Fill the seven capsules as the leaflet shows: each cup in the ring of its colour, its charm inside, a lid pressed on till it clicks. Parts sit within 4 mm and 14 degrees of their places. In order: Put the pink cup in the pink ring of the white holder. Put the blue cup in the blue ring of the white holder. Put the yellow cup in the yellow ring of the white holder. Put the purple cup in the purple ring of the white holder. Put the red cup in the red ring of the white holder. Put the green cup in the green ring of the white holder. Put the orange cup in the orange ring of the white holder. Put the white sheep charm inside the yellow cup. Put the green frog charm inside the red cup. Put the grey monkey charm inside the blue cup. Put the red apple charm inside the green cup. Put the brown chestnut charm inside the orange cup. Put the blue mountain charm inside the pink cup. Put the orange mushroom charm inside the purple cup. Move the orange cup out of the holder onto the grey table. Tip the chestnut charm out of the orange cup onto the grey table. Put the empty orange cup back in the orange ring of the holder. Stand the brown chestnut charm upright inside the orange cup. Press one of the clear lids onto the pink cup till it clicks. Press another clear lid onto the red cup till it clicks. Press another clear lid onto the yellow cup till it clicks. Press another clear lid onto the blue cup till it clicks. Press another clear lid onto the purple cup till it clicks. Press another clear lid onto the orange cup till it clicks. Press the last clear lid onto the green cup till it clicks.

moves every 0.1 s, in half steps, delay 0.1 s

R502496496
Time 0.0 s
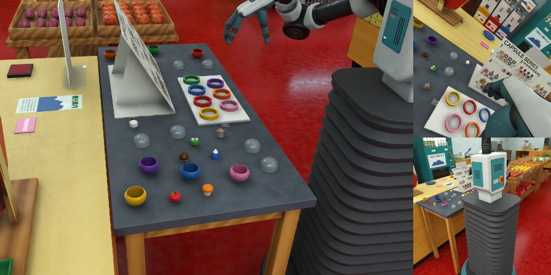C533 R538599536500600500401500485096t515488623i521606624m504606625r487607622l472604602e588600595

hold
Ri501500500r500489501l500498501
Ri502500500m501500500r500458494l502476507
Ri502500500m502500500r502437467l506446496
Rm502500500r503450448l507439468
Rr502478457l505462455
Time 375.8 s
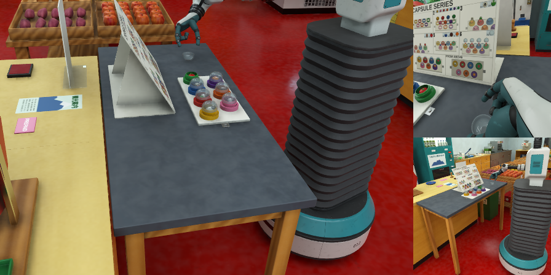C533 R491643645524567430405500468041t515509624i515585625m506544575r490540566l478539560e578599712

R502498500480500494500
hold
hold
hold
hold
hold
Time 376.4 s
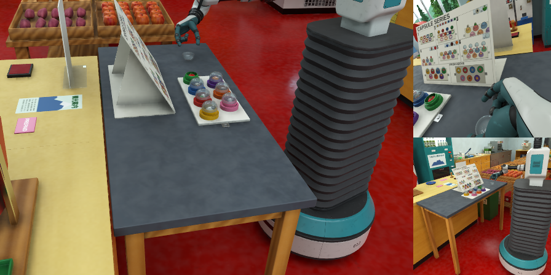C533 R491642645526557422405500468041t515509624i515585625m506544575r490540566l478539560e577600711

R504496496
hold
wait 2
R502516498
R502534500
R502544498
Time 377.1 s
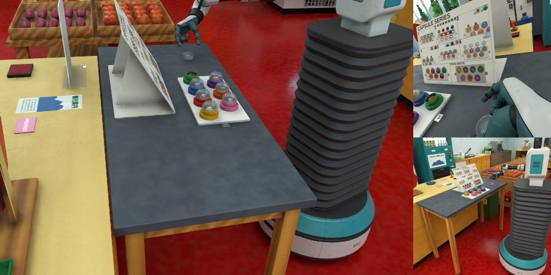C533 R491645644526557422405500468041t515509624i515585625m506544575r490540566l478539560e577602710

R502540500500502500500
R502534498
R502524500
R502512498
R502504500
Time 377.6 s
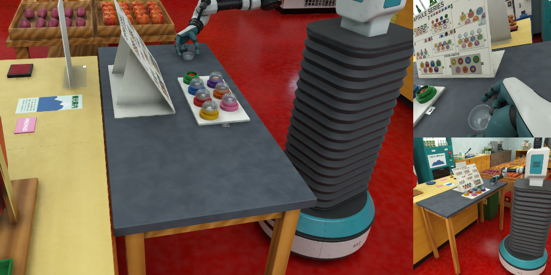C533 R491654644526557422405500469041t515509624i515585625m506544575r490540566l478539560e578607705

hold
hold
Rt500506500i500495500
hold
Rt500506500i500495500
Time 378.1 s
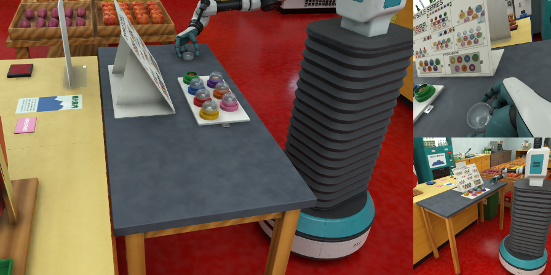C533 R491654644526557422405500469035t515513624i515582625m506544575r490540566l478539560e578607705

Rt500504500i500495500
Ri500495500
Rt500503500i500495500
Rt500501500i500498500m500500499
Rt501506499i501494499m500500497r500500498l500501498
Rr500500497l501500497
Rt500508499i501493499m500500497r500500497l501500497
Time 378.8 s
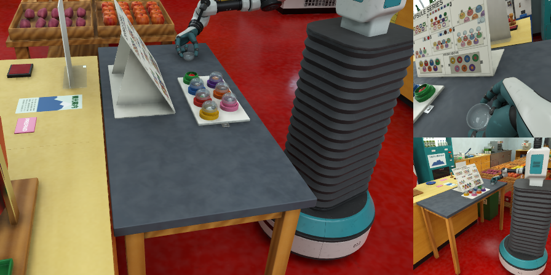C533 R491654644526557422405500469029t515516624i515577625m506544572r490540565l479539558e578607705

Rm500500497r500500497l501501497
Rm500500497r500500497l501500498
Rm500500497r500500497l500500498
Rm500500497r500500497l500500498
R502494498504500502500
R502492498512500504500t501507499m500500497r500501498l500501498
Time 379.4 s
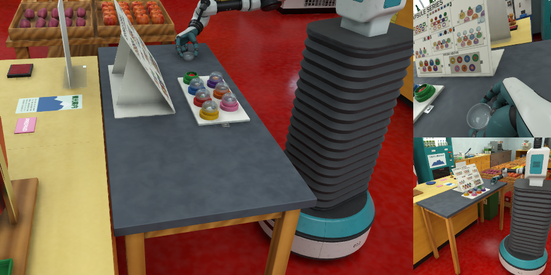C533 R491654644526557422405500469028t515517624i515576625m506544567r490540560l479540554e578607705

R504490496522500506500
R504488496532500510500
R504484494538500513500i500493499m500501499r499501499l500501499
R504484494538500513500
R504486492538500513500
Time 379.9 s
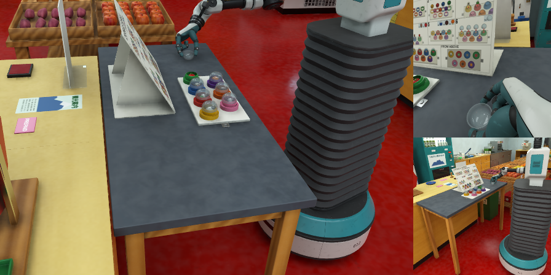C533 R491653644520576438405500468028t515517624i515576625m506544564r490542558l478541552e580607708

R504488492538500513500
R504486492538500513500
R504486492538500513500
R502486494538500513500
R502488494538500513500
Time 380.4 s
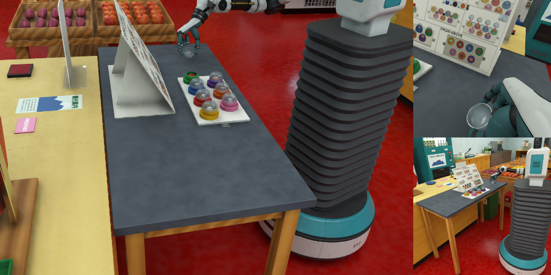C533 R491651644511594467405500469028t515517624i515576625m506545564r490542558l478541552e582613702

R504488492540500513500
R504488492540498513500
R504490492540498513500
R504490492538500513500
R504490492538500513500
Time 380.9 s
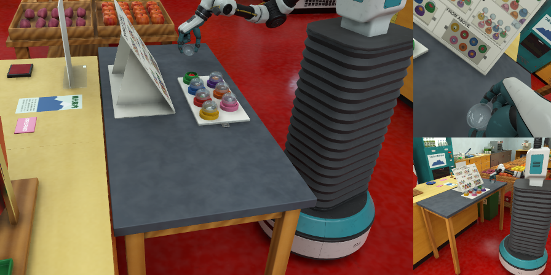C533 R491649644500600500405500468028t515517624i515576625m506545564r490542558l478541552e583624685

R504490492540500513500
R504494492540500513500
R504494492540500513500
R504496494540498513500
R504496494538498513500
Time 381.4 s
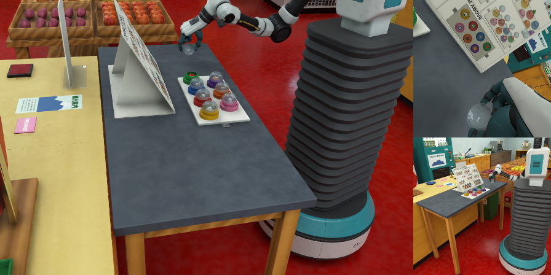C533 R491648643490594533405500469028t515517624i515576625m506545564r490542558l478541552e586632665

R504498492538500515500
R504498492538500515500
R506500492540500513500
R506500492540500513500
R506502492538500513500
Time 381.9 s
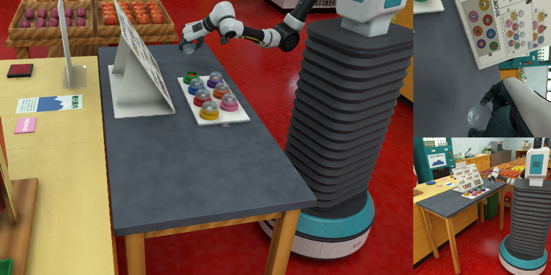C533 R491647643480576561405501468028t515517624i515576625m506545564r490542558l478541552e592635650

R504504492536500513500
R504504494530500510500
R504504496524500508500
R504500498514500506500
hold
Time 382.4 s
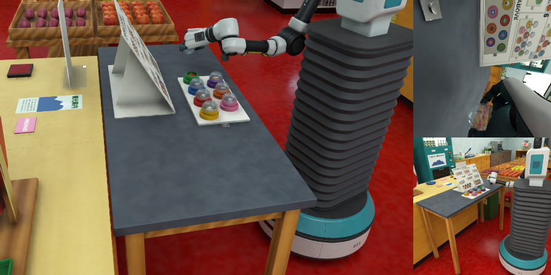C533 R492648642474555579405501468028t515517624i515576625m506545564r490542558l478541552e596635645

Rt499506499
hold
hold
hold
hold
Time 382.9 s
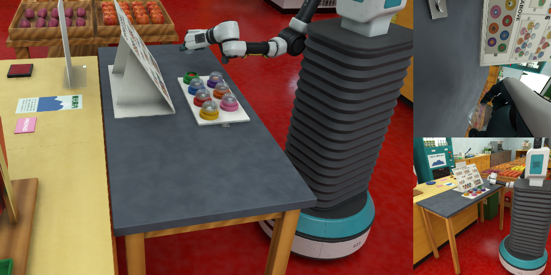C533 R491648642474555579405500468029t514517624i515576625m506545564r490542558l478541552e596636645

R502496500
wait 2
R502512500502500500500
R502526500
R504530496500500500500
R506520492496500500500
R506510488494500498500
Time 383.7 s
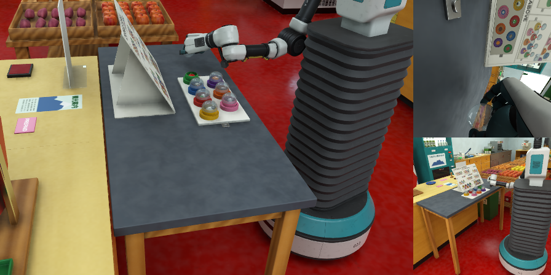C533 R492653642474554580405500469029t514517624i515576625m506545564r490542558l478541552e597636645

R506504486490500498500t501507500
R506500486486500496500
R506500488484500496500
R506502488480500494500
R506502488478500492500
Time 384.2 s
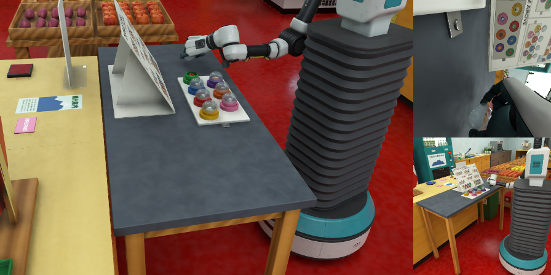C533 R493655638476563573405500468029t514517624i515576625m506545564r490542558l478541552e597636644

R506500490476500492500
R504500490476500492500t501508499i501492500
R504500492478500494500
R504498494484500496500
R504498498492500498500
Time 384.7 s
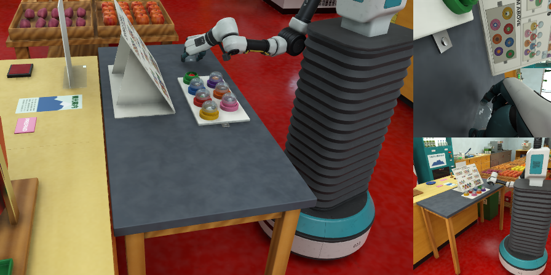C533 R494657636480578559405500468028t515517625i515576626m506545564r490542558l478541552e596636647

Rt501506499i501493499
Rt500502500i500498500
Rt500499500i500501500
Rt500497500i500503500
Rt500495500i500505500
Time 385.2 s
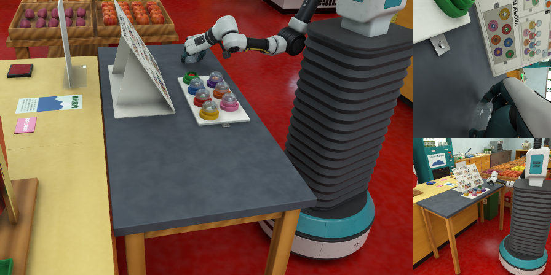C533 R494657635481580558405500468030t514516625i515578626m506545564r490542558l478541552e596636647

Rt500492500i500508500m500499504r500500503l500500502
Rt500495500i500505500m500499507r500500504l500500503
Rt501497500m500499507r500499503l501498505
Rm500500505r500500502l500499503
Rm500500503r500500502
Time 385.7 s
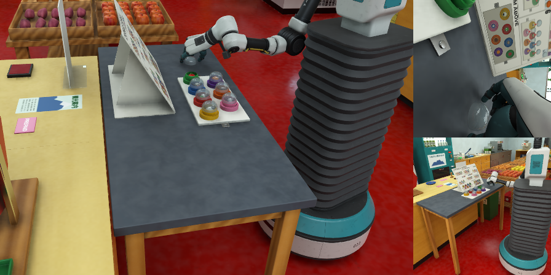C533 R494657635481580558405500468040t515509625i515585626m506543571r490541561l478540556e596636647

Rm500500502r500500502l500500502
Rr500500502
Rm500500501r500500502
Rr500500502l501500501
R502484500
R502460500r500499501l500499501
R502446500l500499501
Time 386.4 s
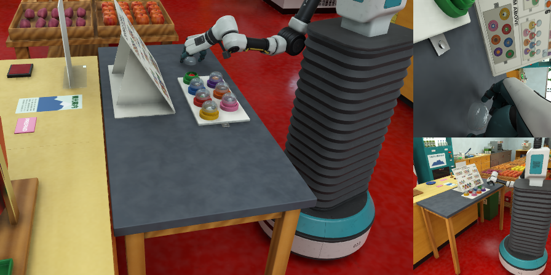C533 R494656635481580558405500468040t515509625i515585626m506543574r490541565l479540559e595635647

R502446498r500499501
R504460500
hold
hold
R502496498
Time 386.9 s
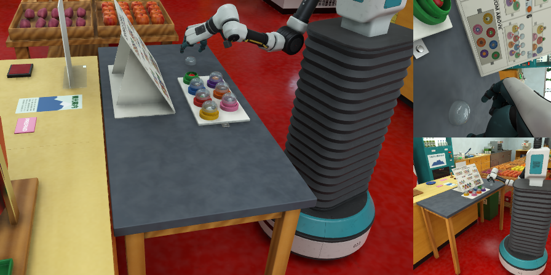C533 R494647636481580558405500468040t515509625i515585626m506543574r490540566l478539560e593634646

hold
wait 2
Ri501501500m500500501
Rt500495500i502506500m499501511
Rt500488500i505513500m498514534
Rt500482499i506515499m499537546
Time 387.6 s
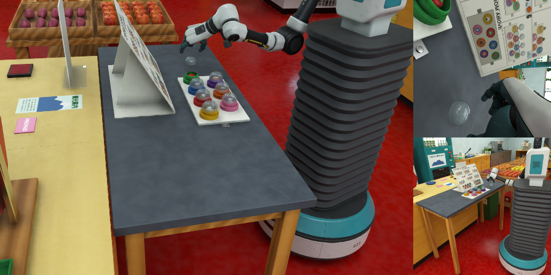C533 R494647635481580558405500468050t515504625i517591626m505545589r490540566l478539560e593634645

Rt500484498i506514498m501557536
Ri504509498m502547516
Rm502528502
hold
hold
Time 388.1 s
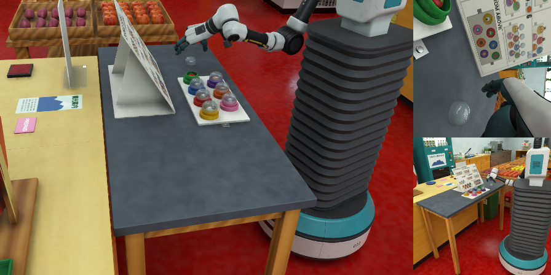C533 R494647635481580558405500468096t515488623i523606624m507605625r490540566l478539560e593634645

hold
R502494500492500498500t500516501i500484501m500489500
R502494502484500496500t500517501i500483501m500488500
R500492506474500492500t500515501i500486501m500488500
R500492506468500490500i500494500m500488500
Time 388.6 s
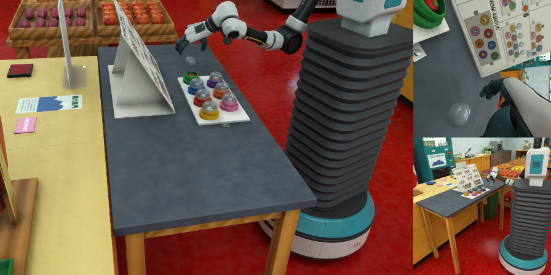C533 R494647636484585549405500468073t515504624i523590625m507594625r490540566l478539560e591634649

R500490504464500487500t500507500i500496500m500497500
R500490504462500487500t500517499i500491500m500494500r500501498l501500498
R500490504462500489500t500504500i500498500m500498500r500500499l501500500
R502492506464500489500t500496500m500497500r500500501
R502492504466500488500r500500501l500500501
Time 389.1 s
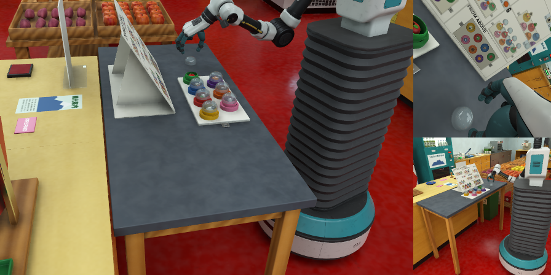C533 R494646636493598520405500468057t515513624i523584625m507586625r490540566l479539559e585631665

R500492504468500490500
R500492504474500492500
R500494502482500494500
R500494500490500498500
hold
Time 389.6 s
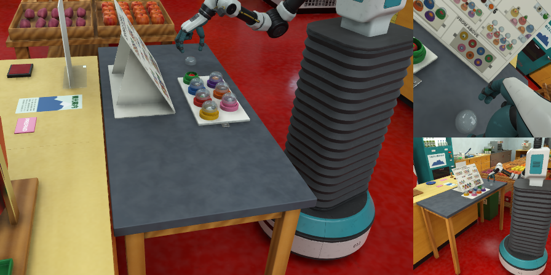C533 R493645636500600501405500468062t515508624i523584625m507586625r490540566l479539560e582627678

hold
hold
hold
R502502500500492500500
R504506500500484500500
R504512500500478500500
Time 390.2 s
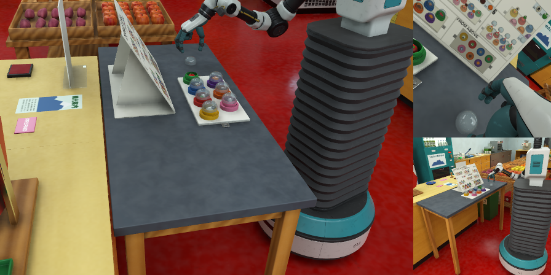C533 R493645636500600500406500467062t515508624i523584625m507586625r490540566l479539560e582626679

R504518500500476500500
R502534500500482500500
R502544500
R504542498
R502528498500500500500t500506500i500495500m500495500
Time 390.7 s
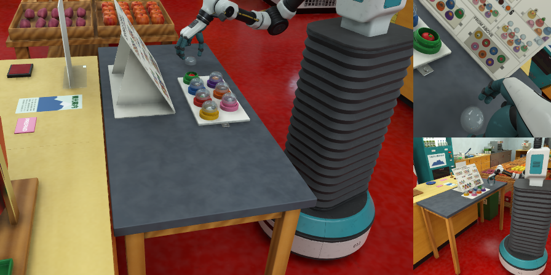C533 R494654636500600500412500452062t515508624i523584625m507586625r490540566l479539560e584627682

R502514498
Ri500495500m500495500
R502498500t500504500i500495500m500495500
R502498500t500504500i500495500m500495500
Rt500504500i500495500m500495500
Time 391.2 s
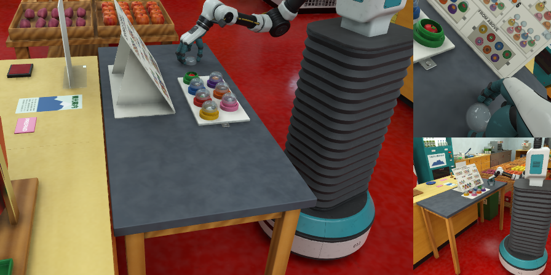C533 R494657636500600500412500452048t515515624i523577625m507579625r490540566l479539560e585627681

Rt500499500i501500500m500495500
Rt500501500i501500500m500499500
R502484498t500512499i500495500m500496499r500500499l500500499
R502458496t501525495i499489498m499491497r500500497l501500497
R502436476t503535490i498483496m499484495
R505428440t503532490r500500497l501501497
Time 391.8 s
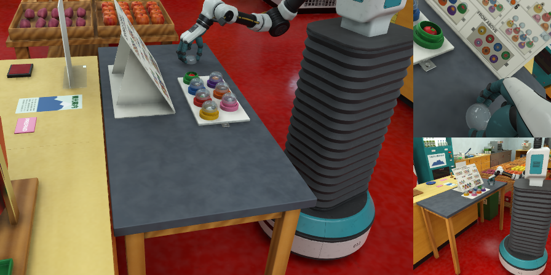C533 R494653636500600500412500452042t515518624i524575625m506576625r490540564l479539558e583626680

R507438408t503533490i498481496m500482495r500500497l501500497
R508450390l500500498
R508466386r500500497l500500498
R508476382
R508484384r500501497l500501498
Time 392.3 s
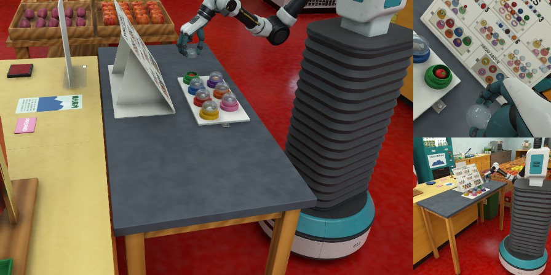C533 R495641614500600500412500452038t515520624i524572625m507574625r490540560l479539555e580629655

R508490388
R507494404
R507496426t504533490i498484496r500501498l500501498
R505496456
R502496482
